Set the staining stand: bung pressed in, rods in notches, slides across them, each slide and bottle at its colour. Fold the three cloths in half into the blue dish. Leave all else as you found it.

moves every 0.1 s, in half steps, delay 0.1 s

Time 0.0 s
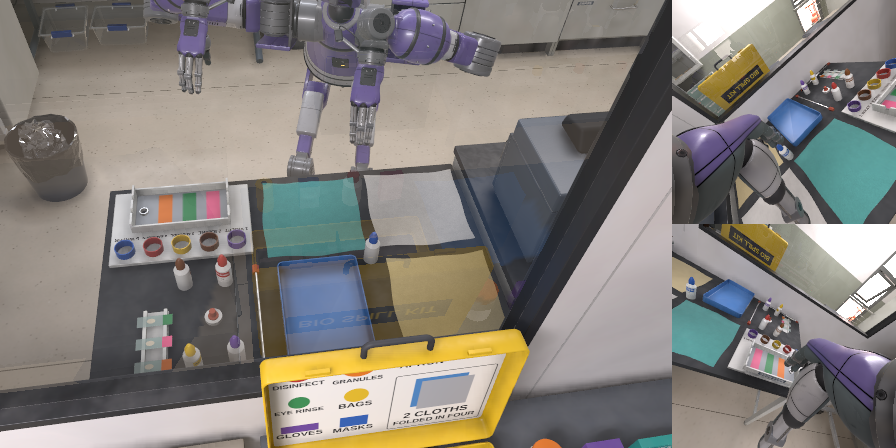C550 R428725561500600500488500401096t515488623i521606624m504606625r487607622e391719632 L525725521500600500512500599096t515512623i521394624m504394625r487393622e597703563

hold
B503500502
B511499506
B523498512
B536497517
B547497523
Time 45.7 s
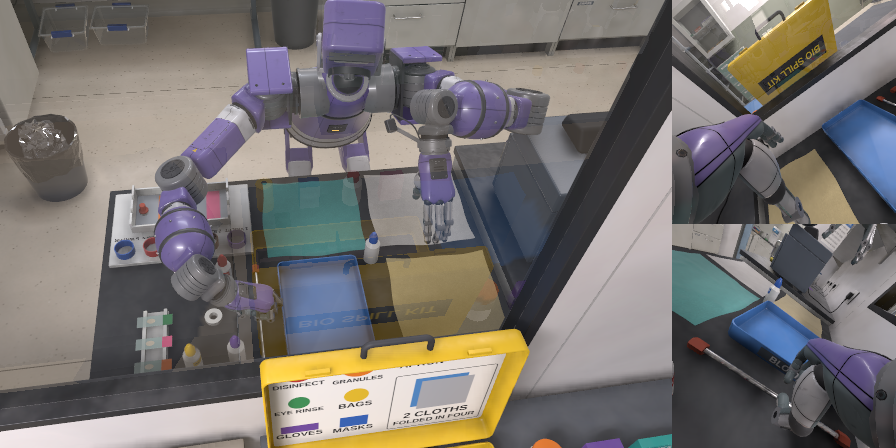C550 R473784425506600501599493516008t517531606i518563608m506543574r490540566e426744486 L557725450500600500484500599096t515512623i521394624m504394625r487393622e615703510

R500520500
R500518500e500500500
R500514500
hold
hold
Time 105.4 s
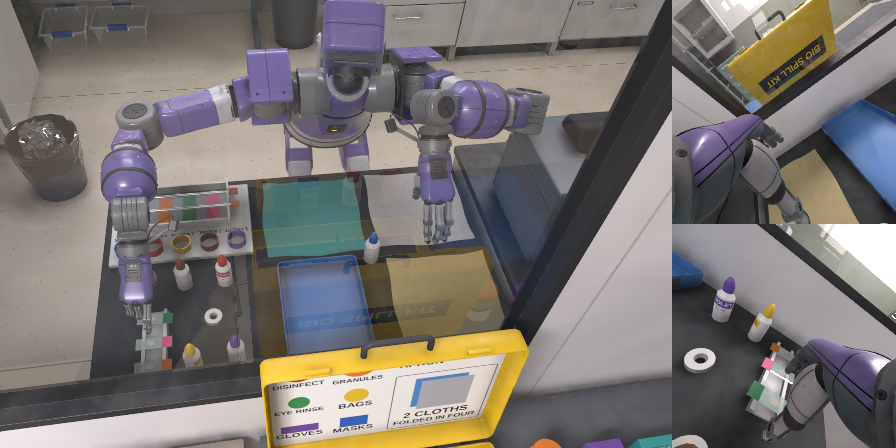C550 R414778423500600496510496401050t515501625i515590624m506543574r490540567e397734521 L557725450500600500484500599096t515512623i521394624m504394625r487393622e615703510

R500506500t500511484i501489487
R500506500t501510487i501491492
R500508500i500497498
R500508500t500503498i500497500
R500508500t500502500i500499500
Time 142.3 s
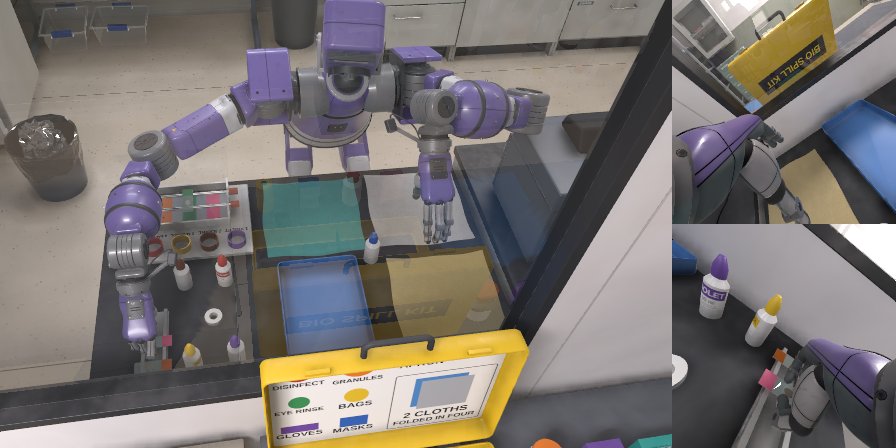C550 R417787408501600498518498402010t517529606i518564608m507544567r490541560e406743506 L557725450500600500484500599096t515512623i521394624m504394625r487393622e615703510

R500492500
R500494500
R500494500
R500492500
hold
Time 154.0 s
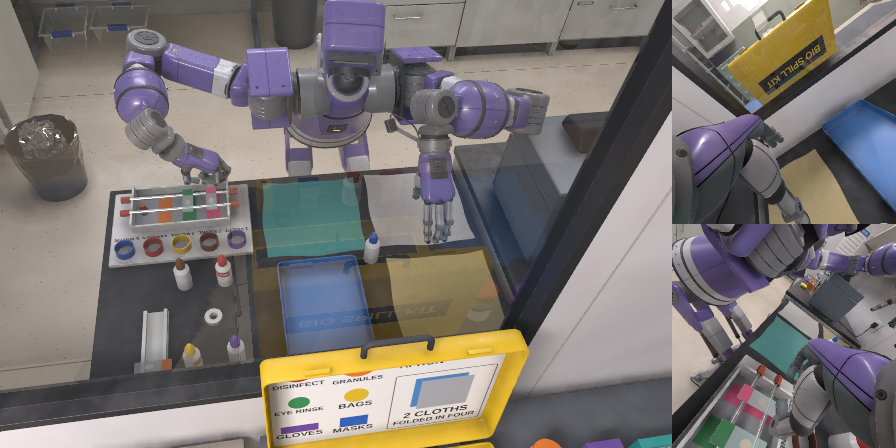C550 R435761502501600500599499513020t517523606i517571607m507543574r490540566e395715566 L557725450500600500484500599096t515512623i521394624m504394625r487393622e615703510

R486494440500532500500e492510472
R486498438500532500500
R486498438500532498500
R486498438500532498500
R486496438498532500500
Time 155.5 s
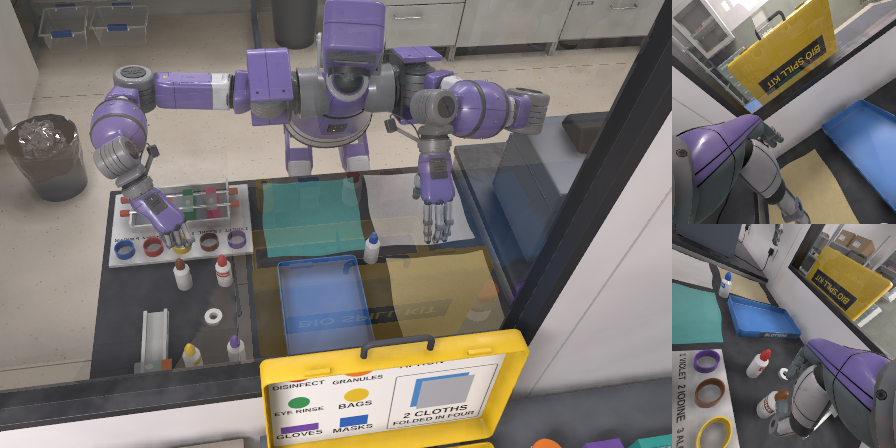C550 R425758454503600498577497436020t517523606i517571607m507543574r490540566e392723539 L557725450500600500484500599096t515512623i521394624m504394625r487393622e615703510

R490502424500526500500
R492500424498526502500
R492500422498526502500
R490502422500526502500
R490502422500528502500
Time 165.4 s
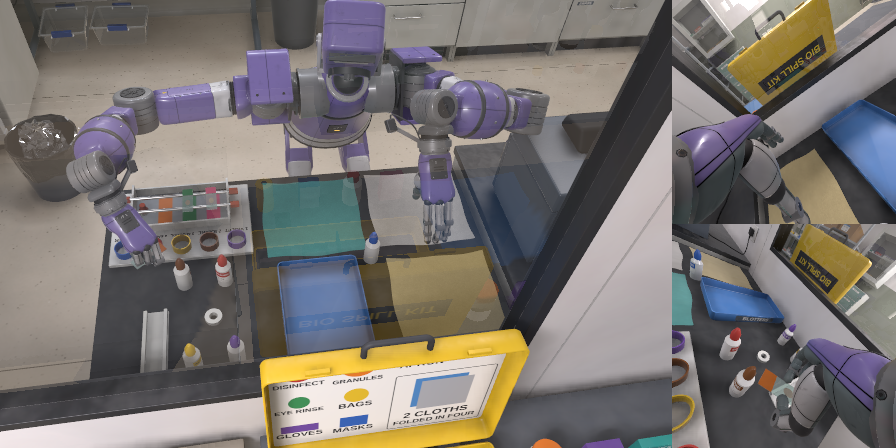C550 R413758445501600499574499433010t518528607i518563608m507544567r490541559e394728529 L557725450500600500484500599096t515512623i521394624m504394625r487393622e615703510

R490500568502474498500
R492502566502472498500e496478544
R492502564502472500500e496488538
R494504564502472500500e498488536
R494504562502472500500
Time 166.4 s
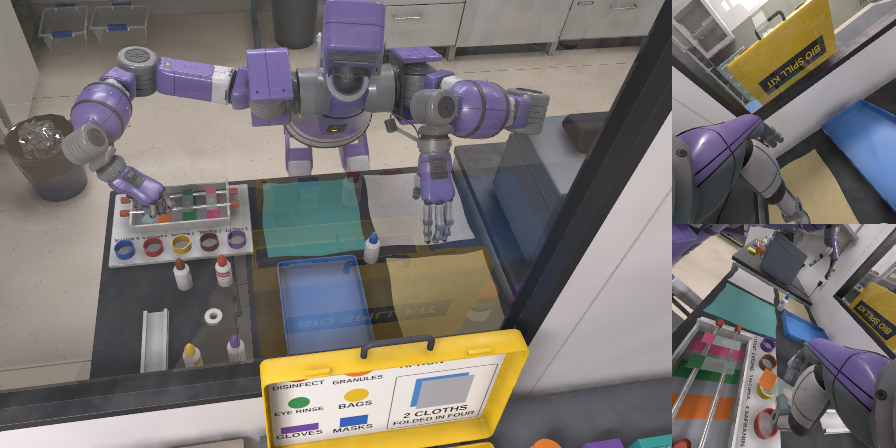C550 R409760478502600499597498476010t518528607i518563608m507544567r490541559e392717551 L557725450500600500484500599096t515512623i521394624m504394625r487393622e615703510

R494508560502472500500
R494506560500472500500
R494508558500472500500
R496510554502472500500
R496522548502476500500
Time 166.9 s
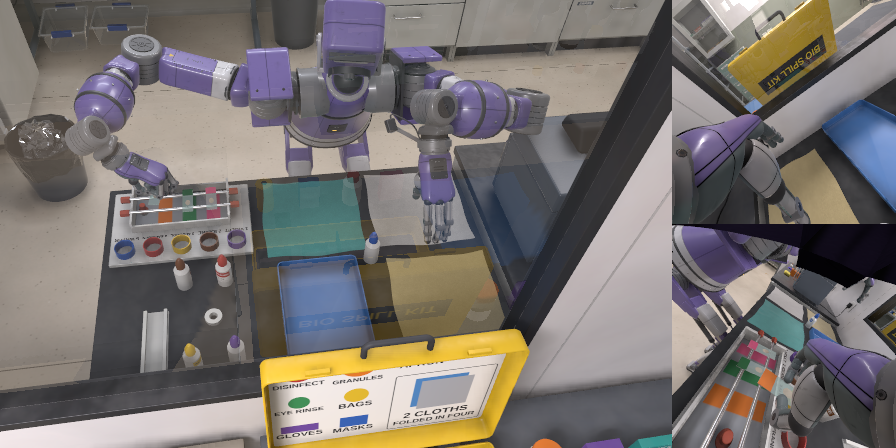C550 R407762493502600500600498501010t518528607i518563608m507544567r490541559e394715560 L557725450500600500484500599096t515512623i521394624m504394625r487393622e615703510

R496532536502480500500
R496540522500488500500
R498546512500494500500
R500544506500498500500
R500538504502498500500
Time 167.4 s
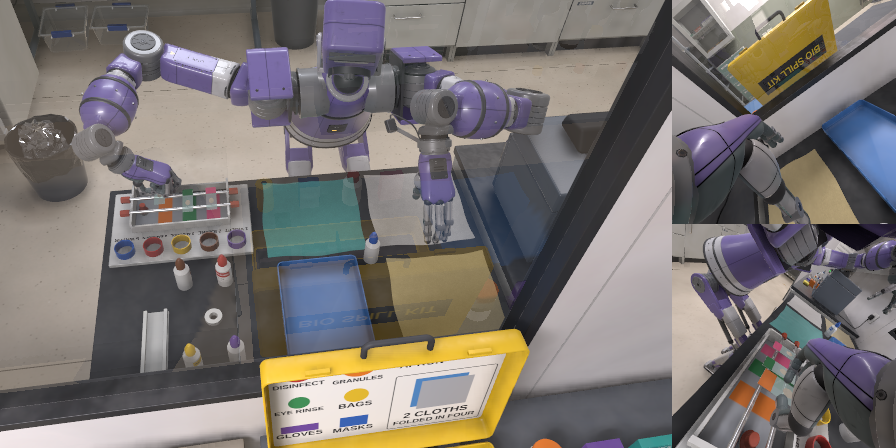C550 R407771500502600500599498514010t518528607i518563608m507544567r490541559e394714563 L557725450500600500484500599096t515512623i521394624m504394625r487393622e615703510

R500528502500498500500
R500520500500498500500
R500510500
hold
hold
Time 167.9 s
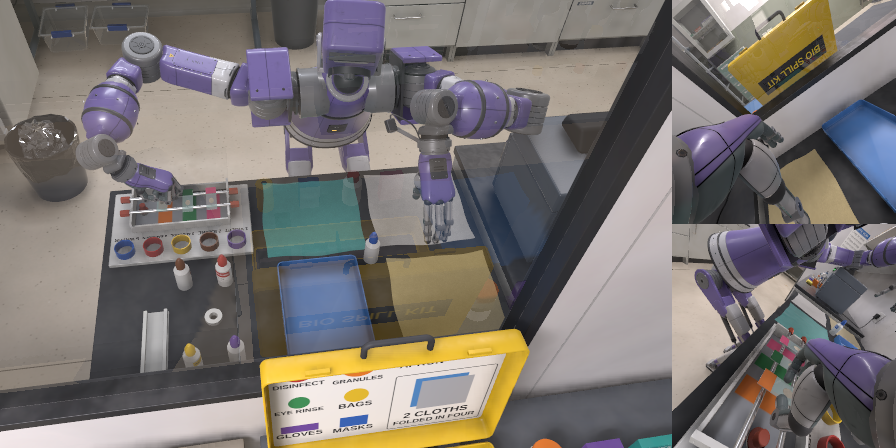C550 R407777501502600501599498516010t518528607i518563608m507544567r490541559e394715562 L557725450500600500484500599096t515512623i521394624m504394625r487393622e615703510

hold
R500500500
R500502500
R500506500
R500506500
R500506500
R500506500
R500508500
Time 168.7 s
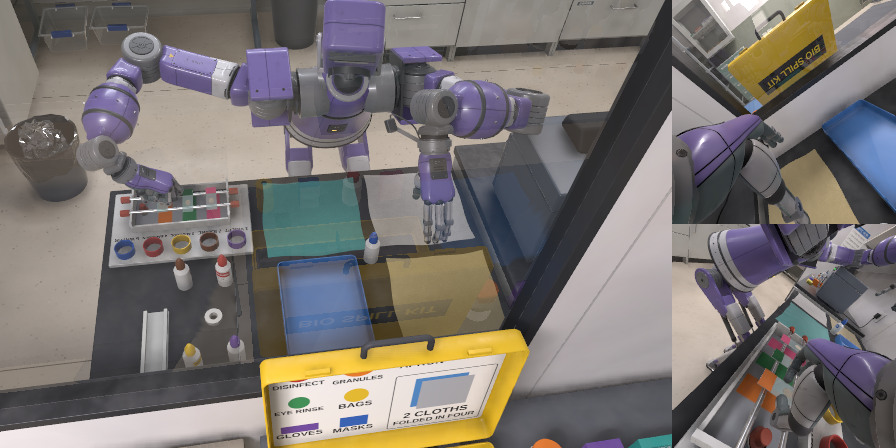C550 R407778501502600501599498515010t518528607i518563608m507544567r490541559e394715562 L557725450500600500484500599096t515512623i521394624m504394625r487393622e615703510

R500506500
R500506500
Rt500502498
R500502500
hold
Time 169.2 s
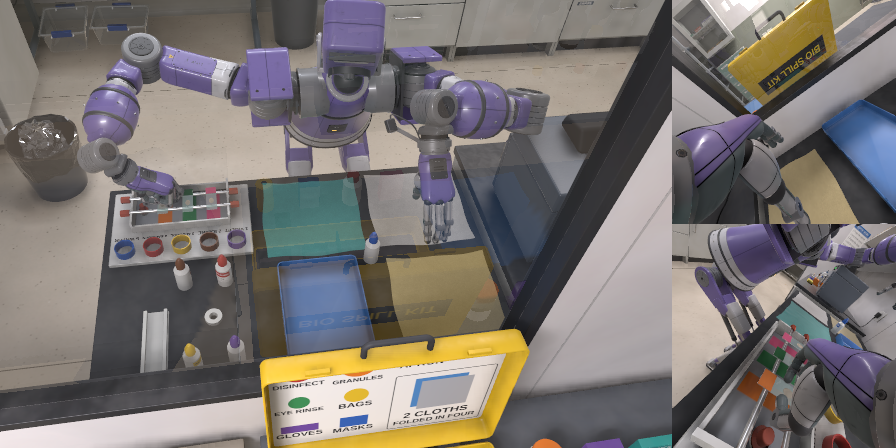C550 R407779501502600501599498515010t518528607i518563608m507544567r490541559e394715562 L557725450500600500484500599096t515512623i521394624m504394625r487393622e615703510

hold
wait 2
Rt500501499i500499499
Rt500500501i500499500
Rt500499500i500501500
Rt500498500i500502500
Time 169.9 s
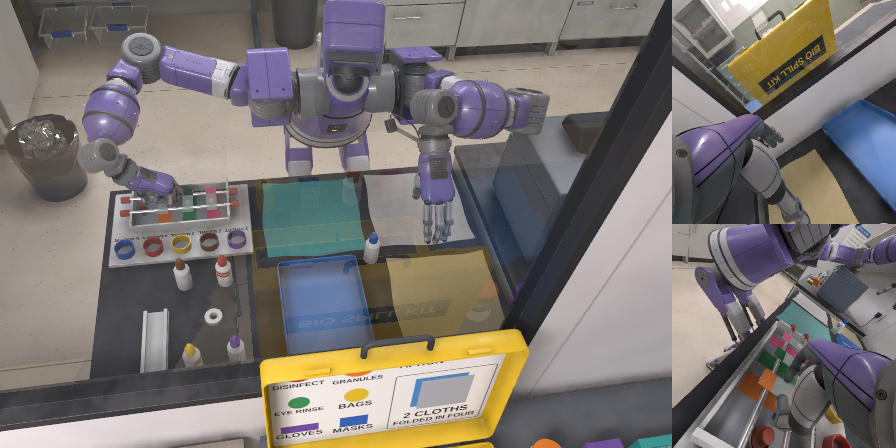C550 R407779501502600501599498515010t518529607i518564608m507544567r490541559e394715562 L557725450500600500484500599096t515512623i521394624m504394625r487393622e615703510

Rt500497501i500503500
Rt499496500i499505500m500500501r500500501
Rm500500504r500499504
Ri499503500m500500506r500499505
Rr500499505
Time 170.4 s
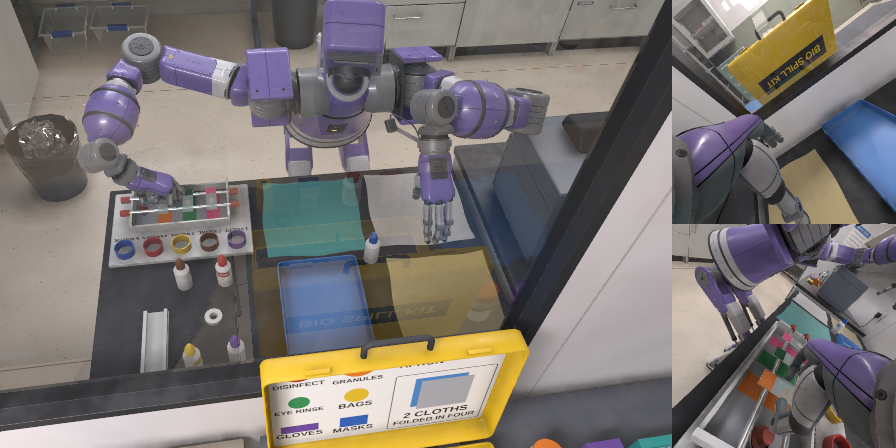C550 R407779501502600501599498515017t517524607i517569608m507543569r490541561e394715562 L557725450500600500484500599096t515512623i521394624m504394625r487393622e615703510

Rm500500503
Rr500500502
Rm500500501
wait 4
R500496500
R500494500m500500501
R500488500
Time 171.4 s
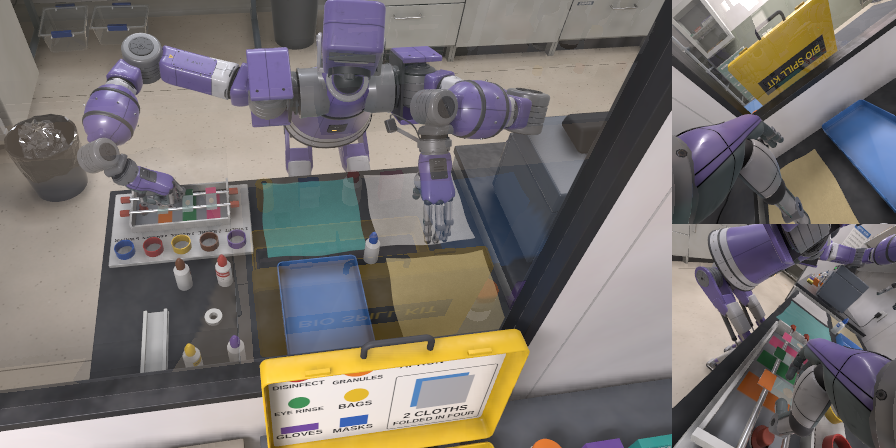C550 R407779501502600501599498516018t517524607i517570608m507543574r490540566e394715562 L557725450500600500484500599096t515512623i521394624m504394625r487393622e615703510

R500486500
R500486500
R500490500
hold
hold
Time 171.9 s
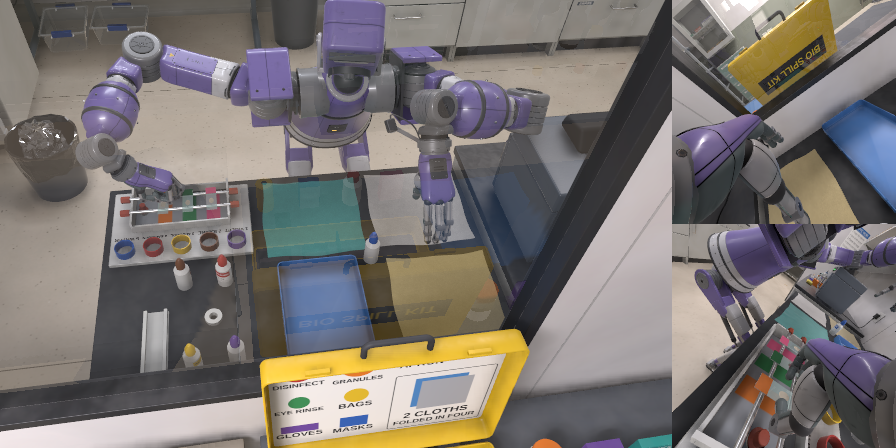C550 R407776501502600501599498515018t517524607i517570608m507543574r490540566e394715563 L557725450500600500484500599096t515512623i521394624m504394625r487393622e615703510

hold
R500492500
R500482498
R500468498
R502462496
R504456492498502500500
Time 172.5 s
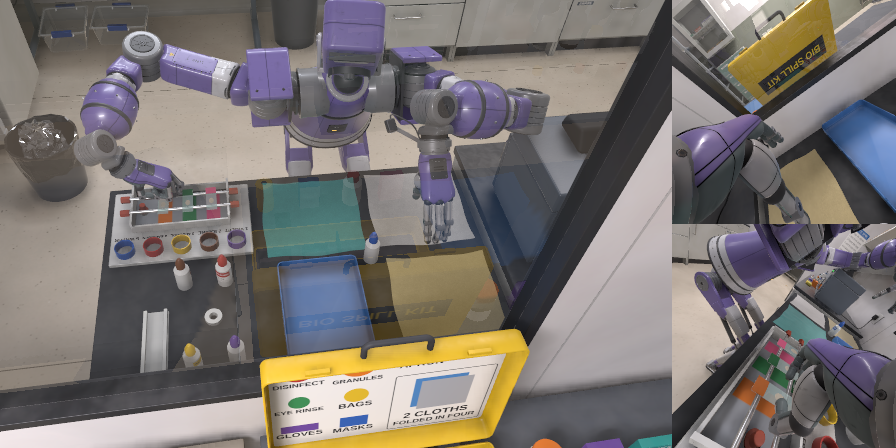C550 R407773501502600501599498516018t517524607i517570608m507543574r490540566e394714563 L557725450500600500484500599096t515512623i521394624m504394625r487393622e615703510

R504456486498506500500
R506464478500514500500
R510476470502522500500
R512484466500524500500
R512486466500524500500
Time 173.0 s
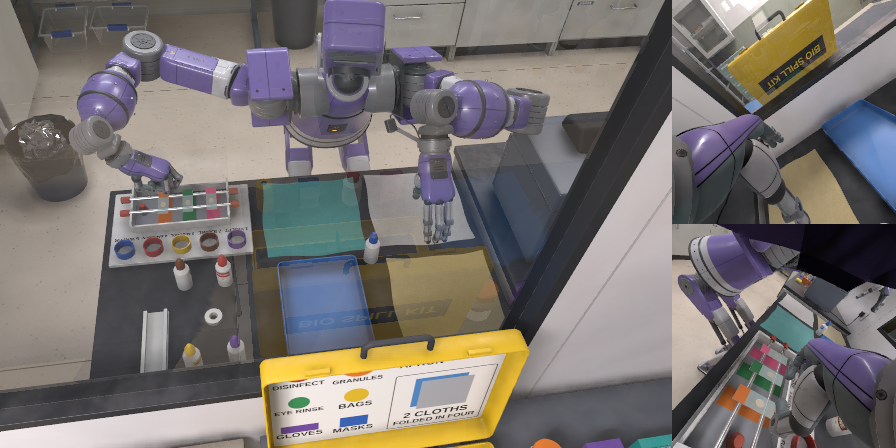C550 R408763496502600500600498506018t517524607i517570608m507543574r490540566e394714562 L557725450500600500484500599096t515512623i521394624m504394625r487393622e615703510

R512486464500526500500
R512484464500526500500
R512486464498526500500
R512486464498526500500
R510488470498522500500
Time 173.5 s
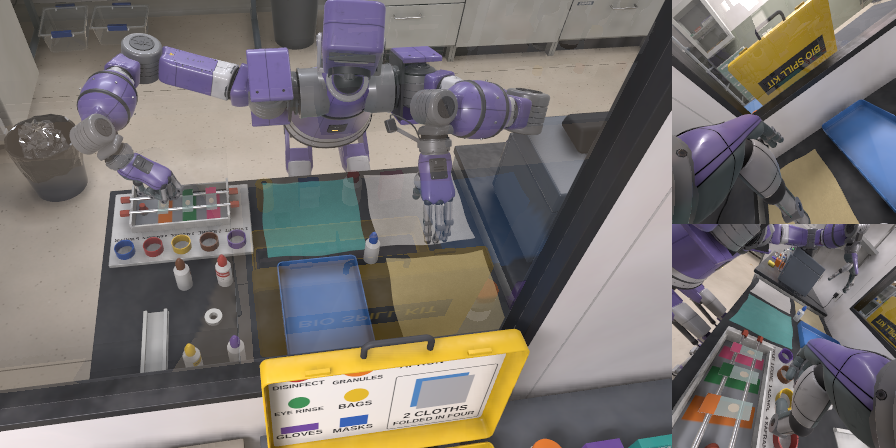C550 R411759487502600500599498483018t517524607i517570608m507543574r490540566e394713559 L557725450500600500484500599096t515512623i521394624m504394625r487393622e615703510

R508490476500518500500
R506492482500514500500
R506494486500510500500e498508496
hold
hold
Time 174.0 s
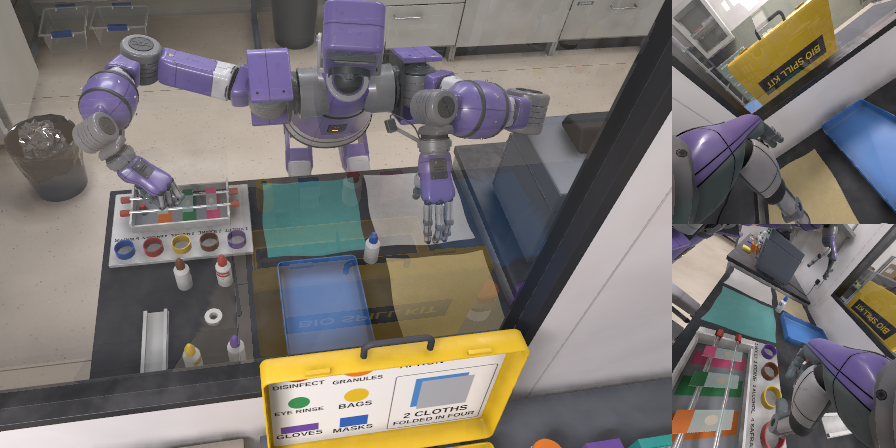C550 R414757481501600500595499468018t517524607i517570608m507543574r490540566e394714558 L557725450500600500484500599096t515512623i521394624m504394625r487393622e615703510

R500500500
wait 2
Rt500498504i500504506m499500504
Rt500489513i501515515m498505522
Rt502477517i504527516m498528543
Rt498469511i506528508m501552543
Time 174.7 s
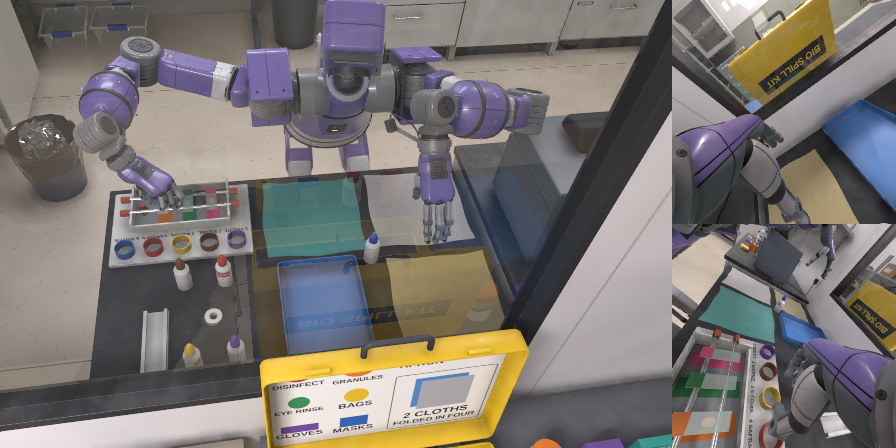C550 R414757480501600499595498468032t517516616i517582621m504545590r490540566e393714557 L557725450500600500484500599096t515512623i521394624m504394625r487393622e615703510

Rt498477503i504513502m502551525
Rt497488499i503506499m501535506
Rt499496499m500516500
hold
R500500498t500503501i500497501m500497500
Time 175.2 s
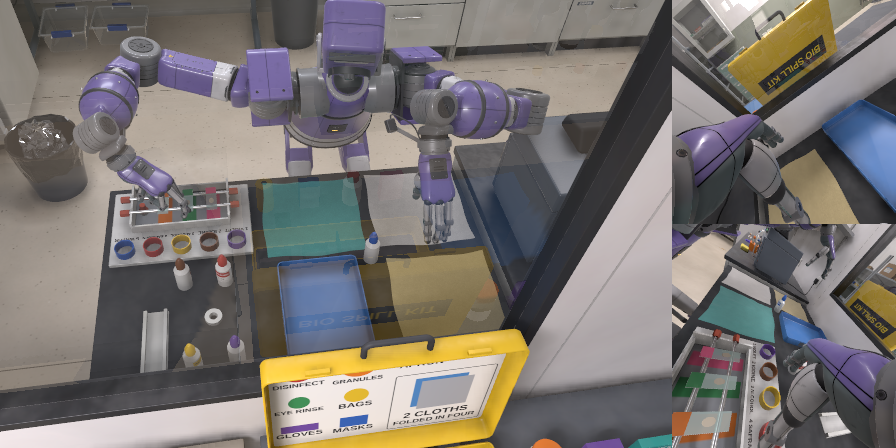C550 R414757480501600499595498468096t515488623i523605625m506605626r490540566e393714557 L557725450500600500484500599096t515512623i521394624m504394625r487393622e615703510

R500500496500502500500t500509501i500491501m500489500
R502500492500506500500t500512501i500488501m500489500
R506498488500508500500t500512500i500490500m500489500
R508498484500510500500t500511500i500491500m500488500
R510498478500514500500t500511500i500490500m500489500
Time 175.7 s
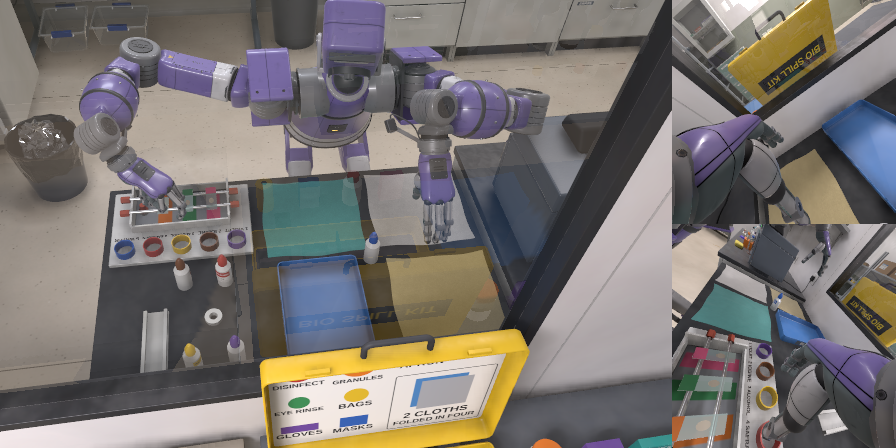C550 R415756479501600499593499464074t515502624i523591626m506591626r490540566e393714557 L557725450500600500484500599096t515512623i521394624m504394625r487393622e615703510

R510498474498516500500t500506500m500495500
R512498470498518500500t500504500i500498500m500498500
R514498466500520500500t500501500m500498500
R516498462500522500500t500505500i500499500m500496500r500500498
R516498462500522500500t500501500i500501500m500499500r500500501
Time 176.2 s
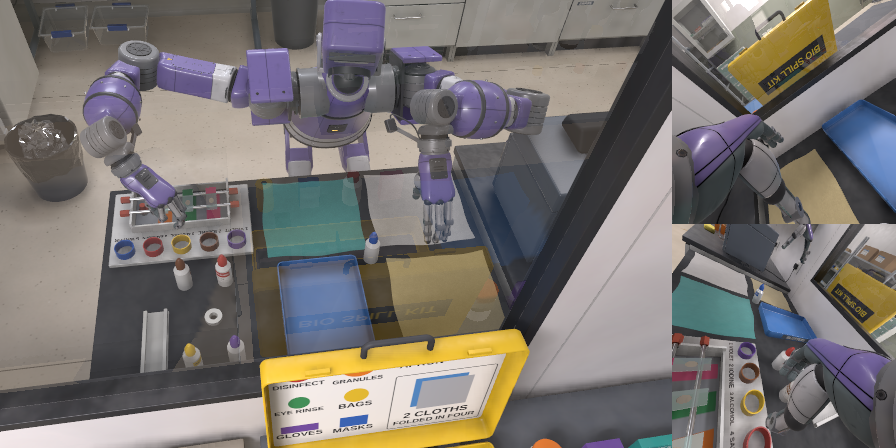C550 R418756471501600499587499450057t515511625i523584626m506582626r490540566e393715554 L557725450500600500484500599096t515512623i521394624m504394625r487393622e615703510

R516496462498524500500t500505499i500498499m500498499r500500499
R516496464498522500500t500498500m500502500r500500501
R516498466498522498500
R516498464500522498500
R514498464500522500500
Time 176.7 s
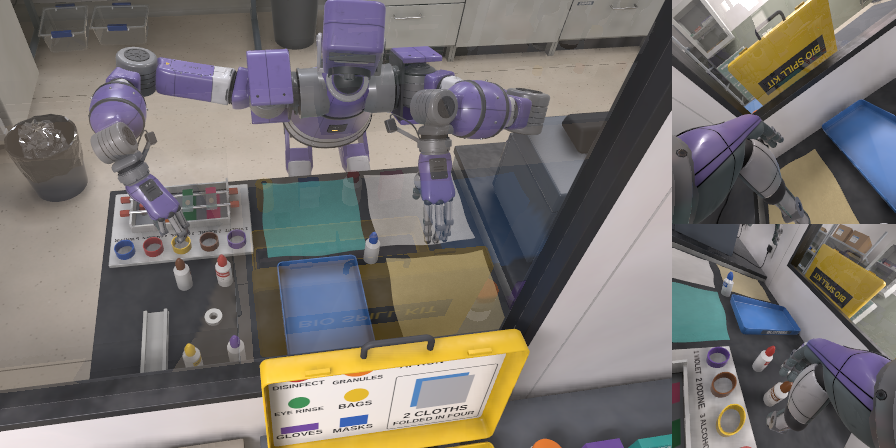C550 R422755461502600498574498433055t515512624i523582625m506582626r490540566e393716549 L557725450500600500484500599096t515512623i521394624m504394625r487393622e615703510

R514496464498522500500
R516498464498522500500
R516500466498522500500
R512510470500518500500
R508520478500514500500
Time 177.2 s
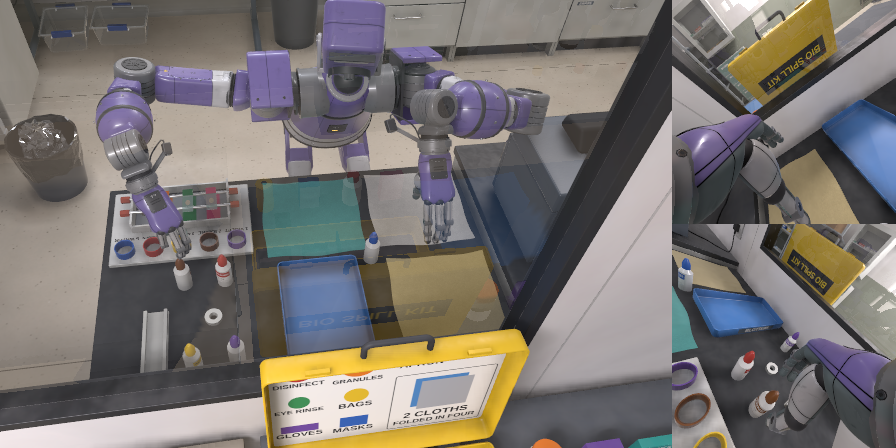C550 R426755452501600498560498420056t515511624i523582625m506582626r490540566e393718542 L557725450500600500484500599096t515512623i521394624m504394625r487393622e615703510

R504534484
R504546490
R502552496
R500554498
R500548498
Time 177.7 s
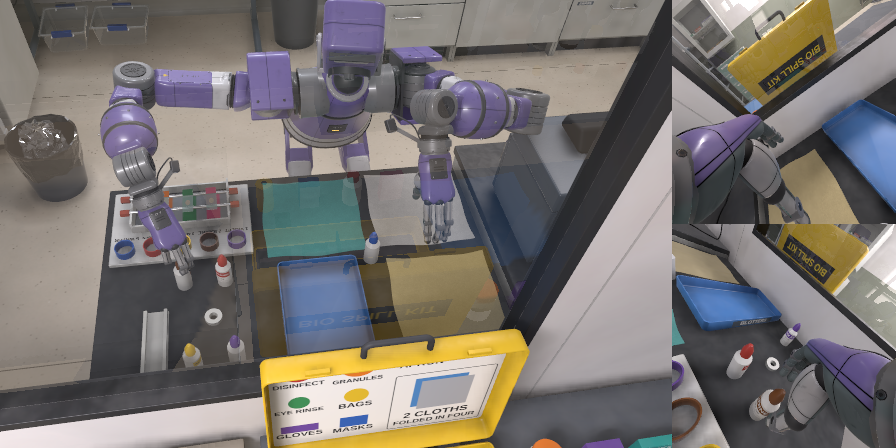C550 R427766449501600498556498417056t515511624i523582625m506582626r490540566e393720540 L557725450500600500484500599096t515512623i521394624m504394625r487393622e615703510

R500544496
R500536498
R500530498
R500522498
R500518498
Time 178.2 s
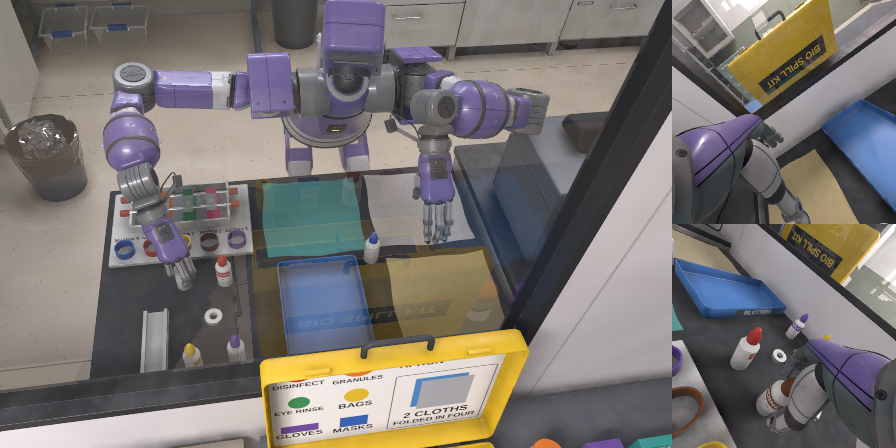C550 R427775448501600498556498417056t515511624i523582625m506582626r490540566e393720539 L557725450500600500484500599096t515512623i521394624m504394625r487393622e615703510

hold
hold
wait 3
Rt500505500i501495501m500495500
hold
Rt500505500i500495500m500495500
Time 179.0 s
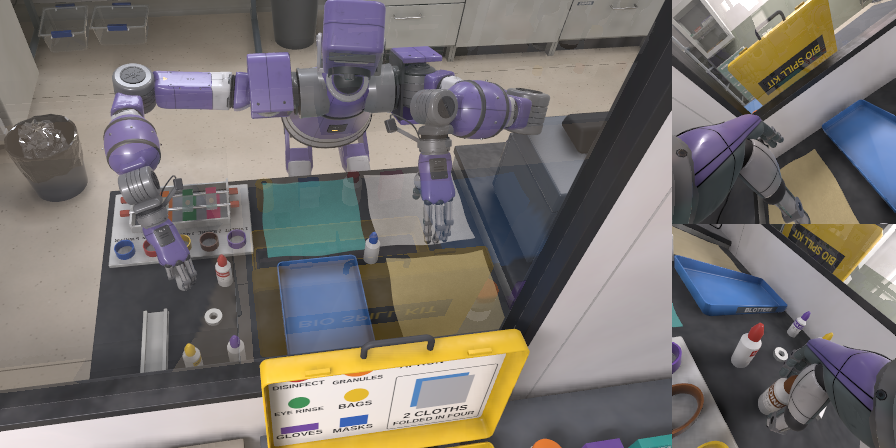C550 R427777448501600498556498417054t515512625i524581625m506581626r490540566e393721539 L557725450500600500484500599096t515512623i521394624m504394625r487393622e615703510

Rt500504500i500494500m500494500
Rt500504500i500494500m500494500
Rt500504500i500494500m500494500
Rt500504500i500494500m500494500
Rt500504500i500494500m500494500
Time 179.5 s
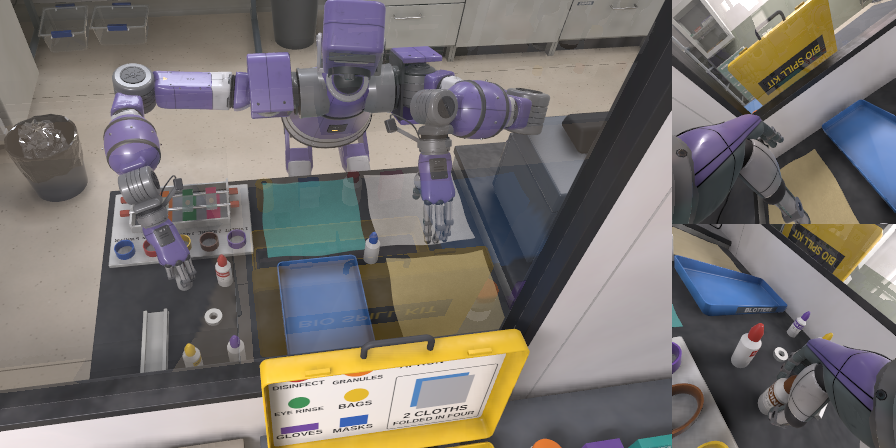C550 R427777448501600498556498417037t515519625i524571626m506572626r490540566e393721539 L557725450500600500484500599096t515512623i521394624m504394625r487393622e615703510

Rt500505500i500494500m500494500
Rt499500500i500499500m500494500
Rt500505499i499497499m500498499
Rt501510498i499495498m500497498r500500498
Rt501514497i499494498m500496497r500500497
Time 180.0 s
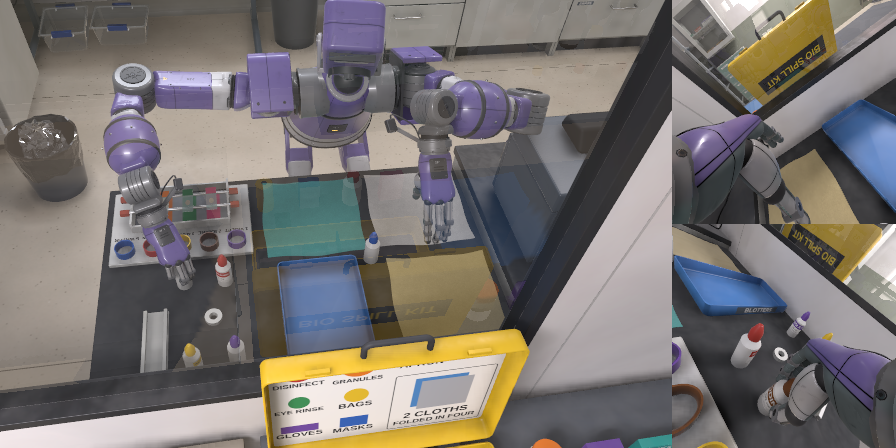C550 R427777448501600498556498417030t515521625i524566626m506566626r490540566e393721539 L557725450500600500484500599096t515512623i521394624m504394625r487393622e615703510

Rr500500497
Rt501513497i499493498m500494498r500500497
Rr500500497
Rr500500497
hold
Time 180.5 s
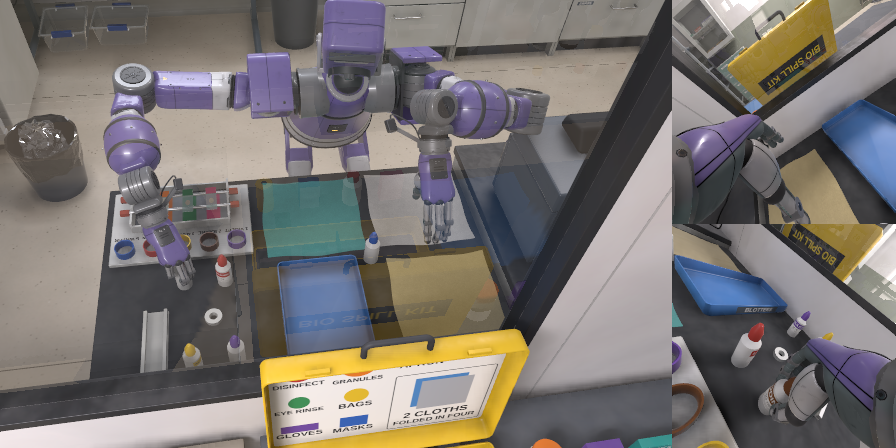C550 R427777448501600498556498417028t515523624i524566625m506566625r490540561e393721539 L557725450500600500484500599096t515512623i521394624m504394625r487393622e615703510

Rr500501497
hold
hold
Rr500501499
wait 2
R500494500r499501499
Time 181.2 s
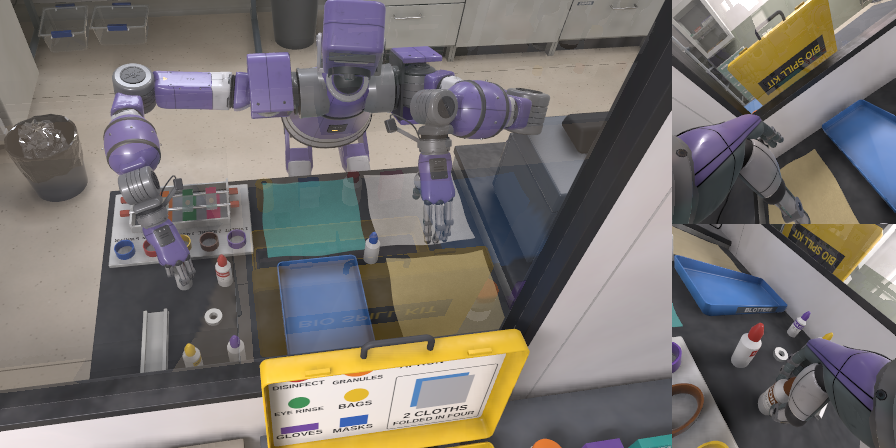C550 R427777448501600498556498417028t515523624i524566625m506566625r490542557e393721539 L557725450500600500484500599096t515512623i521394624m504394625r487393622e615703510

R500488500
R500480500
R500472500
R500464502
R500460502
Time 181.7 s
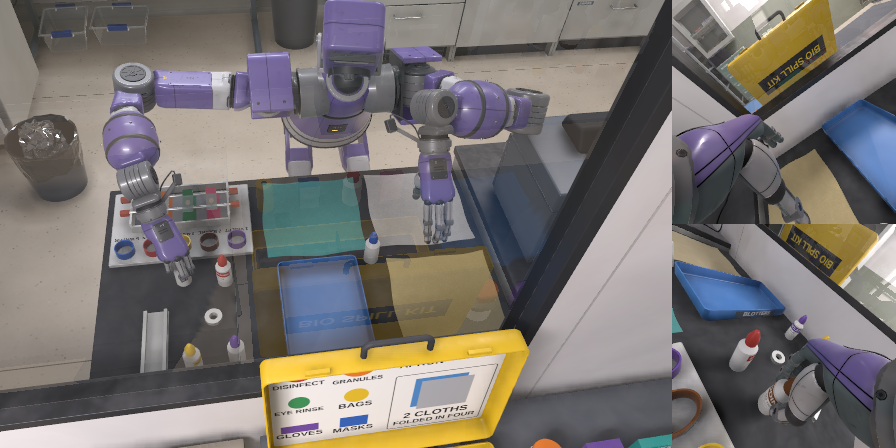C550 R427772448501600498556498417028t515523624i524566625m506566625r489543556e393720539 L557725450500600500484500599096t515512623i521394624m504394625r487393622e615703510

R504460506
R506462514
R510472526500496500500
R516484538500492500500
R520494546500490498500
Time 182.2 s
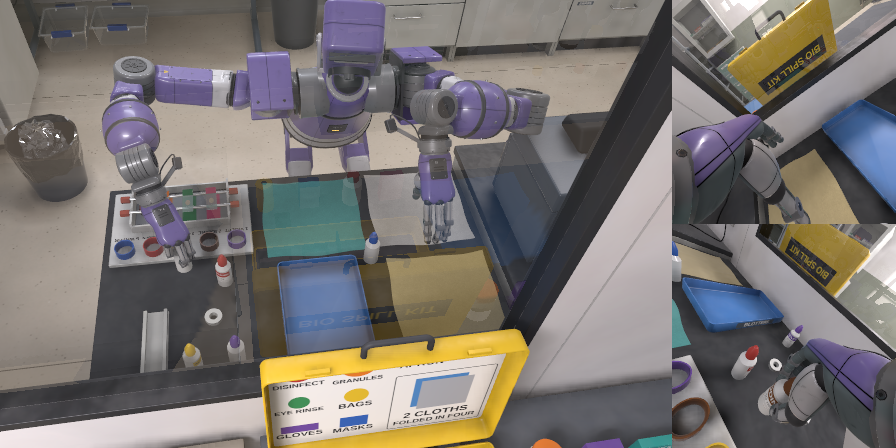C550 R428763452501600498558498418028t515523624i524566625m506566625r489543556e393718542 L557725450500600500484500599096t515512623i521394624m504394625r487393622e615703510

R522498552500490498500
R522498554500490500500e504482542
R522500552502490500500
R522500552502490500500
R520500552500492498500
